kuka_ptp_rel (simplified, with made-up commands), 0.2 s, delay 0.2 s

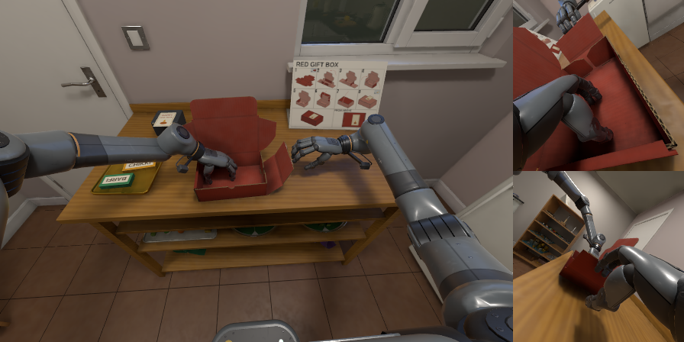R joints 35 39 -9 65 120 -89 -80, 596 -200 934, 2 67 -74, 2 74 67, 52, tips 17 13 124, 27 81 125, 6 81 125, -16 81 121. L joints 85 52 -114 75 -21 35 98, 599 91 869, 0 0 -100, -23 97 0, 64, tips 17 -5 124, 27 -86 125, 6 -85 124, -16 -86 121. Torso joints 651. Base. Head -4 47. Camera 124 -6 1406, 68 -5 -73, -7 -100 0

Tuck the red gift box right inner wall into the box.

R: PTP_REL {A1 0.52, A2 -0.27, A3 -0.10, A4 -0.96, A5 -0.23, A6 -0.22, A7 -0.38}
R: GRIP(52.3)
L: GRIP(48.6)
L: SET_thumb({thumb_x 0.0, thumb_y -2.9, thumb_z -0.2})
L: SET_index({index_x 0.0, index_y 1.4, index_z 0.0})
L: SET_middle({middle_x 0.0, middle_y 0.9, middle_z -0.5})
